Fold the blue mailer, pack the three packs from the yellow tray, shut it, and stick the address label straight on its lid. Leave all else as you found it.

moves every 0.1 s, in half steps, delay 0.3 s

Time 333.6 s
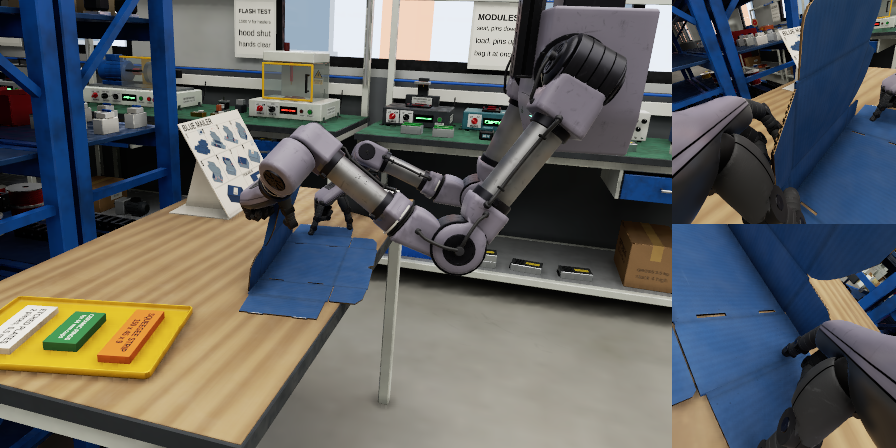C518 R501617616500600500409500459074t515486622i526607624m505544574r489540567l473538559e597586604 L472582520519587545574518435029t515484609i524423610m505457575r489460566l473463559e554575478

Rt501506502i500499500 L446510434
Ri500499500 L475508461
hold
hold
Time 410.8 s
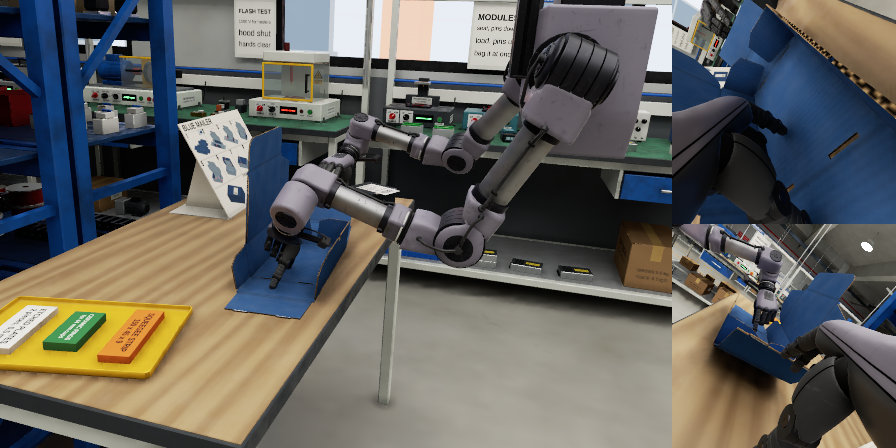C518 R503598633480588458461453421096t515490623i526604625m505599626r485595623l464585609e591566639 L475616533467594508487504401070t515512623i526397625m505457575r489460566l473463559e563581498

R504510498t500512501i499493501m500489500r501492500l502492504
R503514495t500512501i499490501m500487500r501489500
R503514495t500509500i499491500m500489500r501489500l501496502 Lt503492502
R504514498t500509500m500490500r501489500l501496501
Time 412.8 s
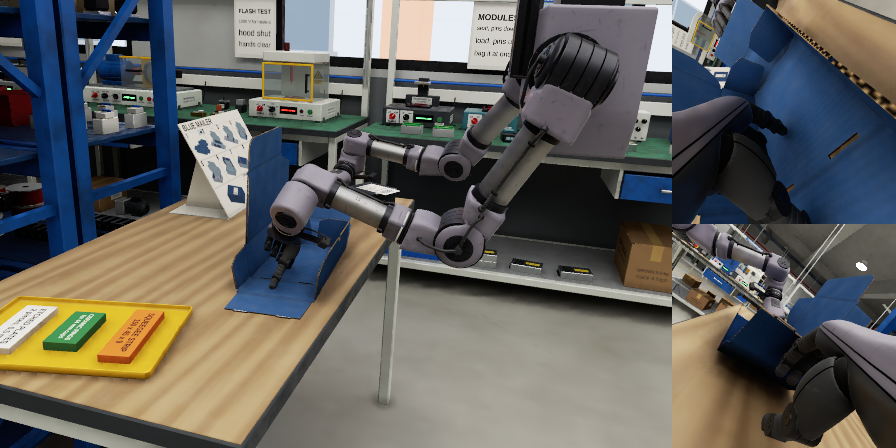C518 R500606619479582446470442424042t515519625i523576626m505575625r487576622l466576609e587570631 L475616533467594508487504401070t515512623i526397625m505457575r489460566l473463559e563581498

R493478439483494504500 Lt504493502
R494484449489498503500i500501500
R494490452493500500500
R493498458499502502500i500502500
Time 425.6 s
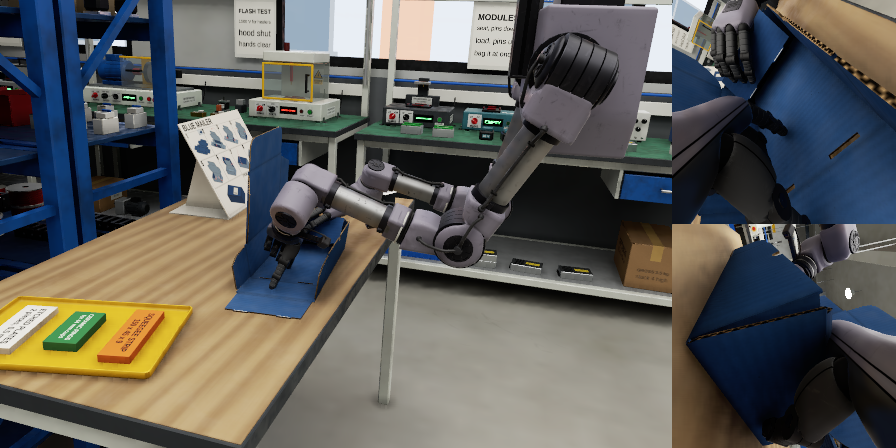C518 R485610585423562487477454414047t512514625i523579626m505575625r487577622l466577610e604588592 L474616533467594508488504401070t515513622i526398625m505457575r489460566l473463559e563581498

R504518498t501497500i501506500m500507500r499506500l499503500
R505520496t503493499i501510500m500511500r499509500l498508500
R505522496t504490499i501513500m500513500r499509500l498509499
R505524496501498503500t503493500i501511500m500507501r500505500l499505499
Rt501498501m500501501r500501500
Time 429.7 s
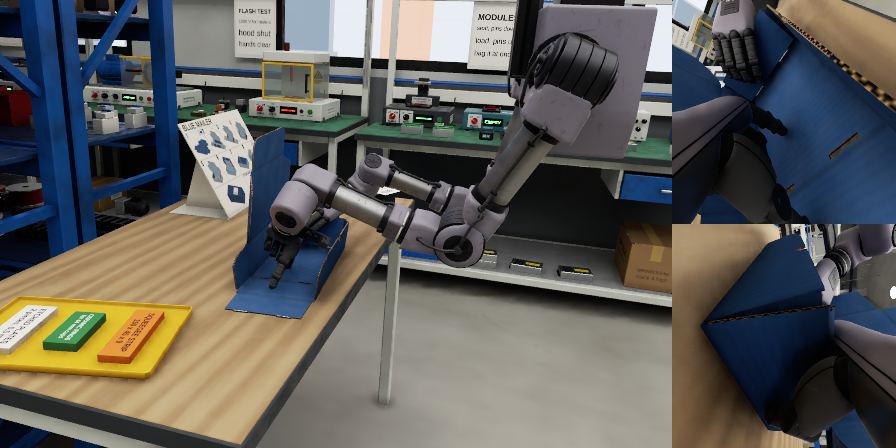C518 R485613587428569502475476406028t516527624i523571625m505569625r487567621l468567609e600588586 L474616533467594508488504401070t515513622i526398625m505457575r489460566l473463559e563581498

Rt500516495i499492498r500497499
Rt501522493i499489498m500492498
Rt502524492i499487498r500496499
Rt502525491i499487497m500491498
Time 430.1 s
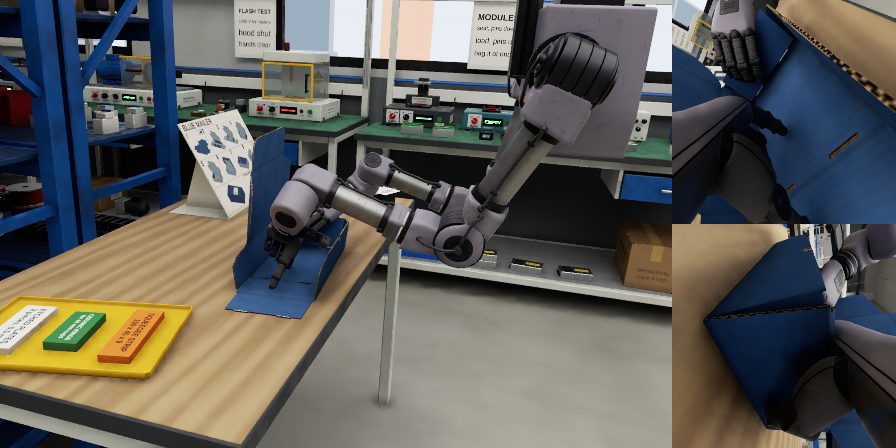C518 R485612588427569504476480405029t516527624i523572625m505570625r487567622l468567609e600588585 L474616533467594508488504401070t515512622i526397625m505457575r489460566l473463559e563581498

hold
Rt501523492i499488497m500492498
Rt501522493i499489498m500493498
Rt501520493i499490498
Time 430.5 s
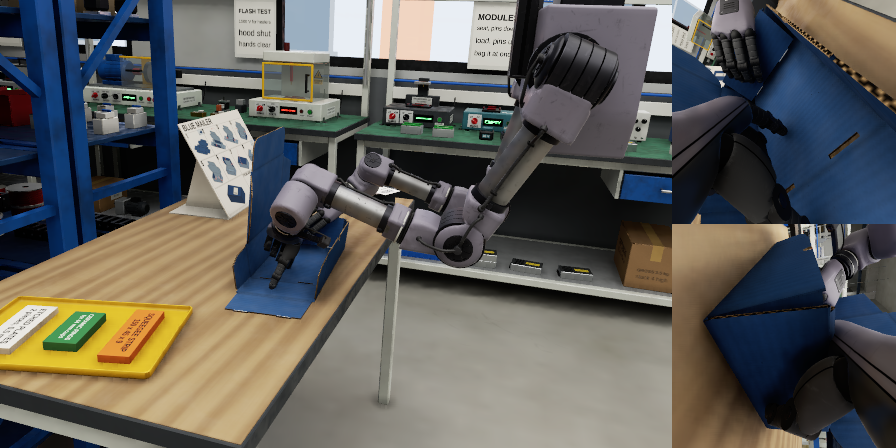C518 R485612588428569504476480405027t516529624i523571625m505569625r487566622l468567609e600588585 L474616533467594508488504401070t515513622i526397625m505457575r489460566l473463559e563581498

Rt501518494i499491498r500497499
Rt501517494m500494498
Rt501517495i499492499m500494499
hold
Rt501519494i499490498m500493499
Ri499490498
Rt501518494i499491498
Rm500494498
hold
hold
hold
Rt501519494i499490498m500493499
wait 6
R506526501t500509497i500496499m500497499r500499500
R506528501t500501500i500499500m500499500r500499500
R507530500t500499500i500501500m500501500r500501500l500501500
R509532501
R508534502t500499500i500501500m500501500r500501500l500502500
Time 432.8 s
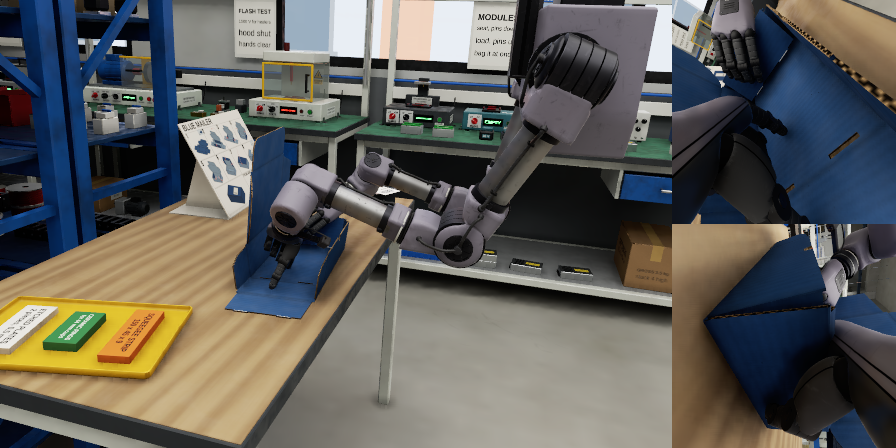C518 R485612588428569504476481405028t516528624i523572625m505569625r487567622l468567609e600588585 L474616533467594508488504401070t515512622i526397625m505457575r489460566l473463559e563581498

R508536502r500501500l500502500
R509538501t500498500i500501500m500501500r500502500l499503500
R509538501r500502500
R509538501t500499500l500501500
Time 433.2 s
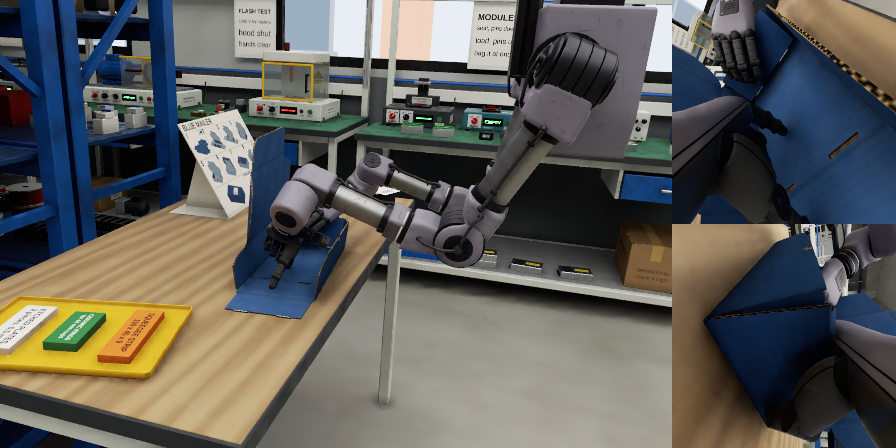C518 R485613588428570504475481405032t516526624i523575625m505572625r487568622l468568609e600588584 L474616533467594508488504401070t515512622i526397625m505457575r489460566l473463559e563581498

Ri500499500
Ri500498500
Lt502496501
hold
Ri500497500
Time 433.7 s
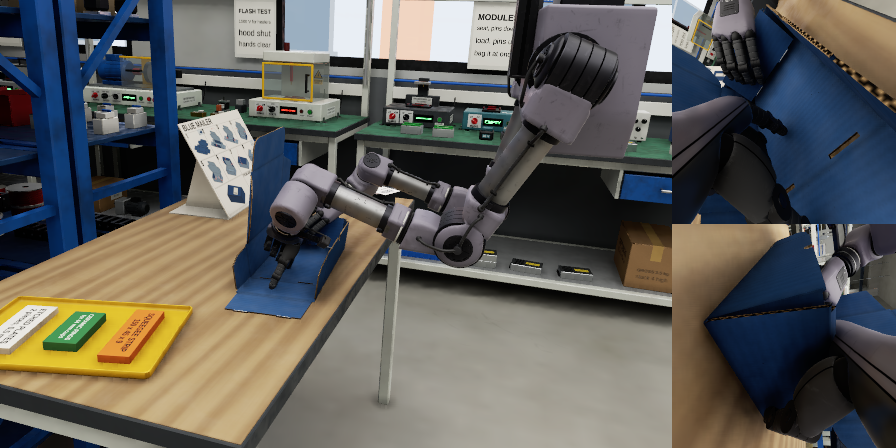C518 R485613588429571505475481405036t516525624i523577625m505574625r487571622l467570609e600588584 L474616533467594508488504401070t515512622i526397625m505457575r489460566l473463559e563581498

Ri500497499m500498499
hold
Ri500497499m500498499
Ri500497500
Rm500498500
Ri500496500m500497500
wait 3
Lt501496501
hold
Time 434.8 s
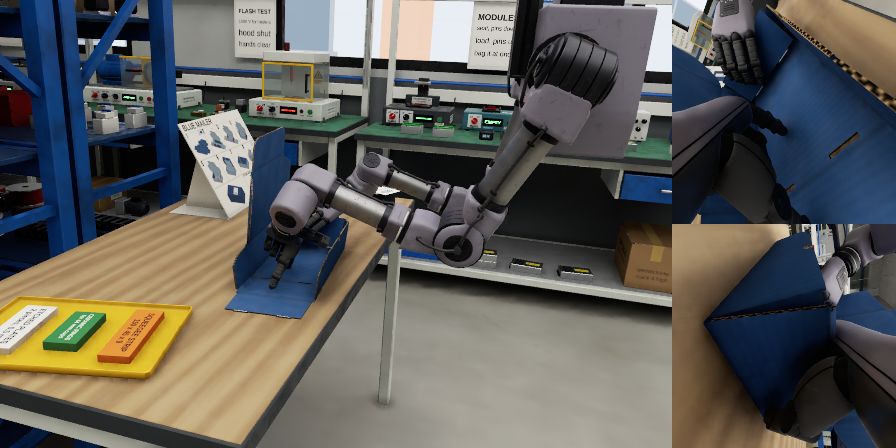C518 R485613588429571505475481405035t516525624i523575625m505573625r487571622l467570609e600588584 L474616533467594508488504401070t515512622i526398625m505457575r489460566l473463559e563581498

hold
hold
hold
hold
hold
hold
Ri500496499
hold
Rm500498499 Lt501496501
hold
Ri500497500
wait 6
Rm500498500
hold
R507538500500498512500t500496500i500499500m500501500r500503500l499504500
R507538500497498512500t500491500i500505500m500506500r499508500l498509500
R508538498493498512500t500487500i501511500m500511500r499511500l498510500
R508538495492498514500t500488500i501514500m500513500r499511500l498508500
R508536495492498514500i501512500m500507500l499505500
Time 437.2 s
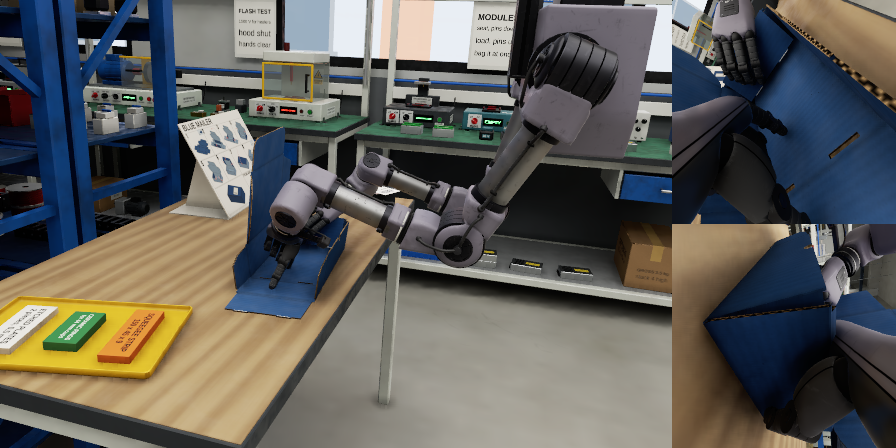C518 R485613588429571504475480405035t516524624i523575625m505573625r487571622l467571609e600588584 L474616533467594508488504401070t515512623i526398625m505457575r489460566l473463559e563581498

R508536495490498513500i501506500m500502500l499504500
R506536494489498514500i500499500l499503500
R506534494491498515500i500496500
R506536494492496514500i500496500
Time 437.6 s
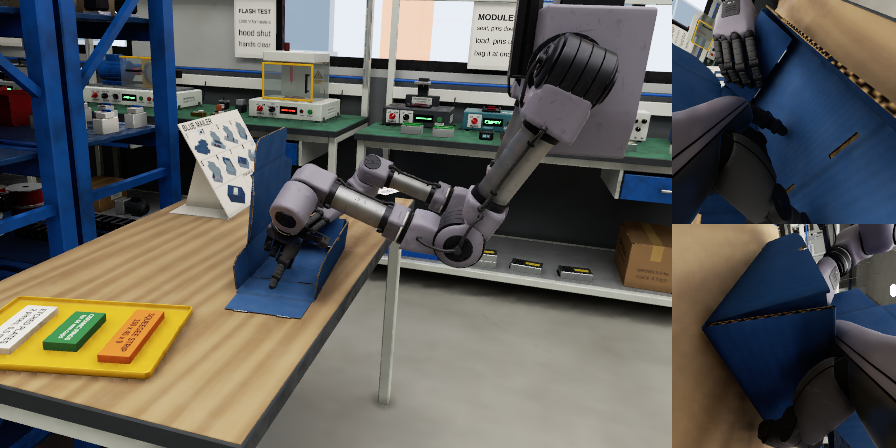C518 R485613587429570500474474407062t516511624i524589625m505585625r486584622l465582609e600588586 L474616533467594508488504401070t515512623i526398625m505457575r489460566l473463559e563581498

R507536493489496514500i500497500
R506536494491498515500i500497500
R508536495
Ri500498500
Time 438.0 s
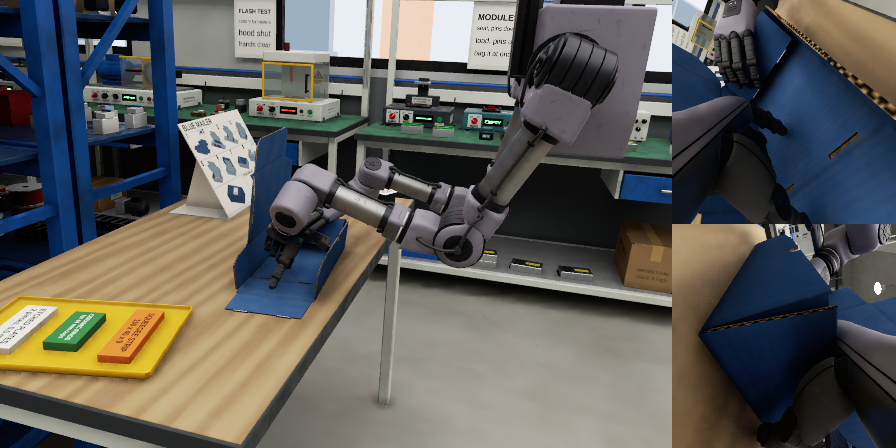C518 R485613586428569495474466409062t515509624i524588625m505585625r486585622l464585609e601588588 L474616533467594508488504401070t515512623i526398625m505457575r489460566l473463559e563581498

hold
hold
R507538497504496512500t500503500i500498500m500498500r500498500l500498500
R508538498507496511500t500506500i499494500m500494500r500495500l501495500
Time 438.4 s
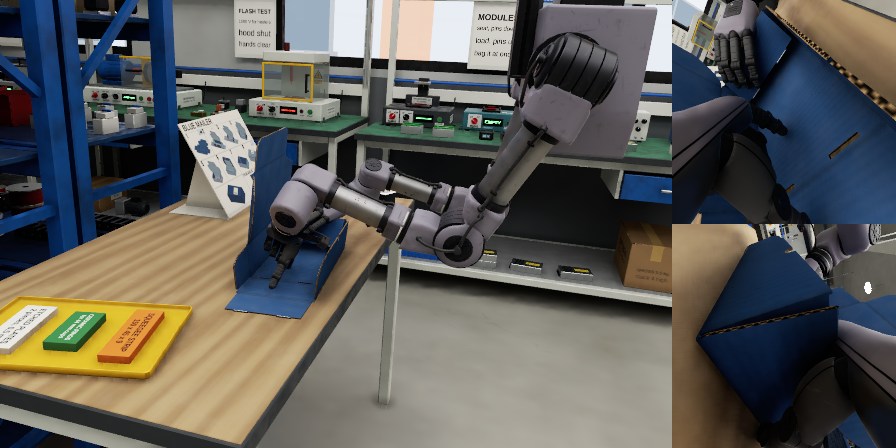C518 R485613585427568493474462411061t515509624i524585625m505585625r486585622l464585609e602588589 L474616533467594508488504401070t515512623i526398625m505457575r489460566l473463559e563581498

R507538500510496511500t500509500i499491500m500491500r501491500l502492500
R507538500510496511500t500511500i499489500m500490500r501490500l502490500
R507538500510496511500t500511500i500502500m500489500r501489500l502490500
R509538501510496511500t500510500m500489500r501489500l502489500
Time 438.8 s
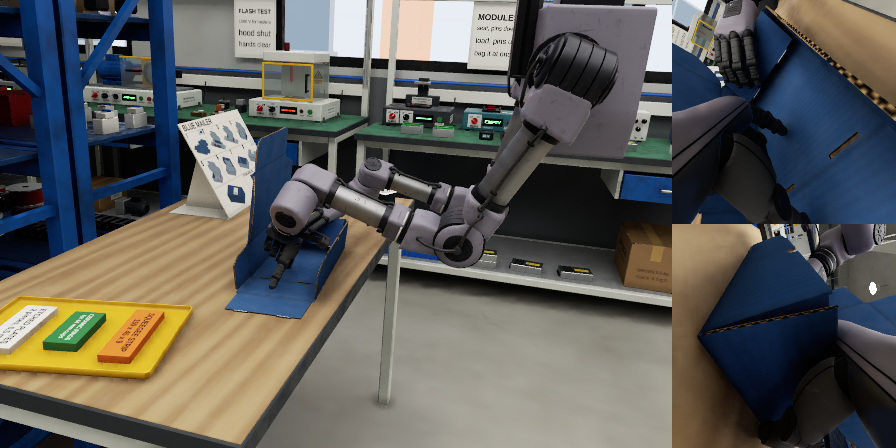C518 R485613586428569495474465410054t515513624i524582625m505581625r486581622l465581609e602588588 L474616533467594508488504401070t515512623i526398625m505457575r489460566l473463559e563581498

R509538501510496511500t500498500i500499500m500498500r500495500l501496500
R509538501510496511500t501514496i499487498m500497498r500499500
R508538502510496511500t503530490i498477496m500494497
R508538502510496511500t504541482i498475493m500490495l500501500
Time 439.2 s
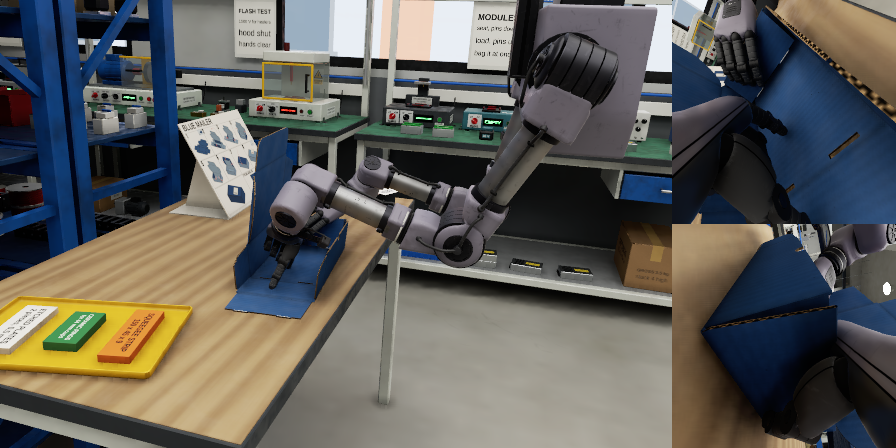C518 R485614586429570499474472408039t515521625i524581625m505570626r487568622l467568609e601588586 L474616533467594508488504401070t515512623i526398625m505457575r489460566l473463559e563581498

R509538501510496511500t504538484i499483495m500492497r500499499
R509536501509494512500t505539482i499484495m500491498r501493498l500498500
R509536501509492512500t505539482m500491499l501495500
R509538501509492512500t505539481i498481494m500489498l501493500
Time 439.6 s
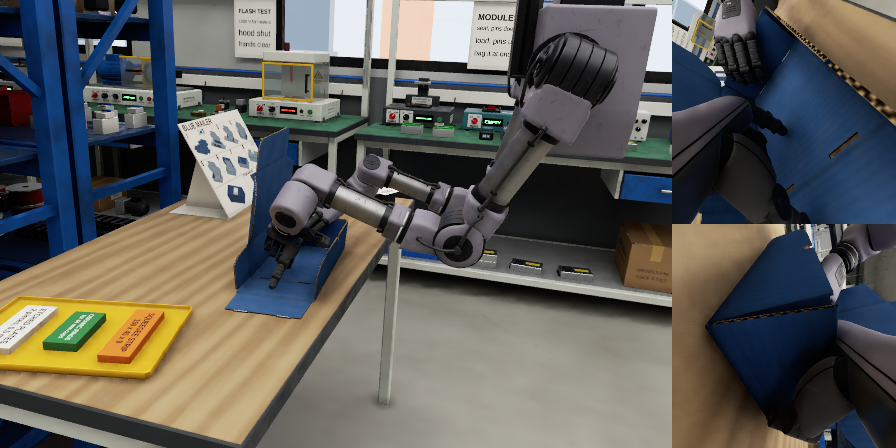C518 R485614588430571505472479406020t515529623i522562623m505564622r487569622l467569609e600588584 L474616533467594508488504401070t515512623i526398625m505457575r489460566l473463559e563581498

Rt505540480i498480493m500488497r500496499l501494500
Rt505538481m500489497l501496500
R508538502503494511500t504536483i499482494m500490497
Rt504533485i499484495m500491497
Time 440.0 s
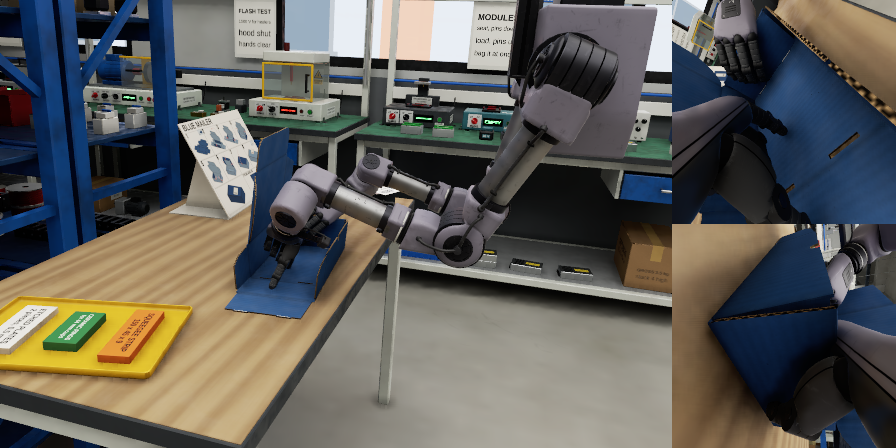C518 R485614588430571508473484405018t516530623i522564624m505564624r488564621l468564609e599588582 L474616533467594508488504401070t515512623i526398625m505457575r489460566l473463559e563581498

Rt503531487i499485496m500492498r500498500
Rt503529488i499486496
Rt502527489i499487496m500493498
Rt502526490i499488496
Rt502524491m500494498
R508538502i499489497
Rt502523492
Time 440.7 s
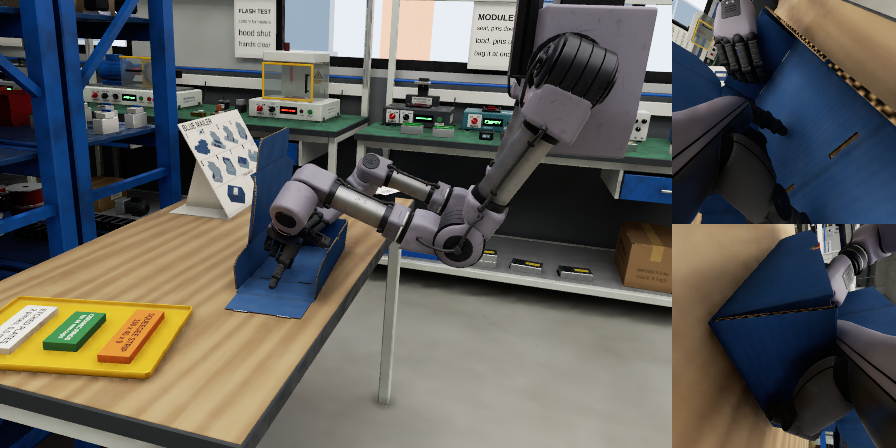C518 R485614588430571507474484405019t516529624i522563624m505563624r488563621l469561610e599587582 L474616533467594508488504401070t515512623i526398625m505457575r489460566l473463559e563581498

Rt502525491
hold
hold
Rt502527490i499488496m500493498r500497499
hold
hold
Lt502496501
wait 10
R507528504508496510500t503532486i499485495m500492497
R509520505511496509500t504539480i498481492m500489496r500496499
R507510507514496508500t505540479i498479492
R506500509515498507500t505541479i498478492m500487496r500496499l500498500
R506492509515498507500r500495499
R506486506512498507500t504539479i498478491m500487495l501498500
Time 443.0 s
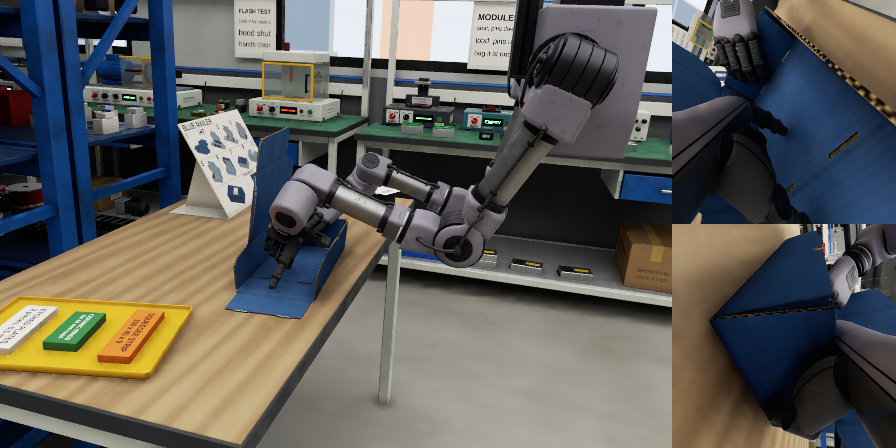C518 R485614588430571509475488404018t516531623i522564624m505563624r488563621l469561610e599587582 L474616533467594508488504401069t515512623i526397625m505457575r489460566l473463559e563581498

R504486505t503538479i498479491m500487495r500495499l501497500
R503490502502498508500i499484494l500495499
R503494502l500495499
Rr500496499l500494499
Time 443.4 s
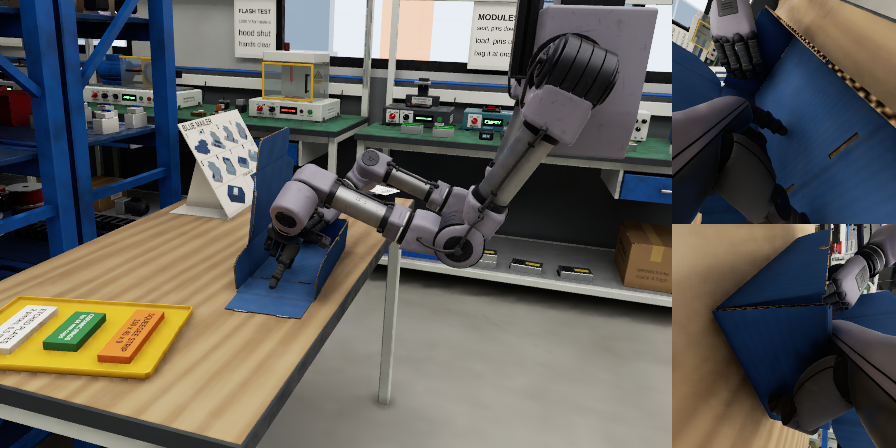C518 R486612589431571516475497403004t517538622i521556623m505557623r488559621l469560610e597587579 L475616533467594509488505401069t515512623i526397625m505457575r489460566l473463559e563581498

Rt503537479l500495499
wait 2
R503496507 Lt503497501
R505496510496498507500
R506494513492498509500
R506492513488498509500
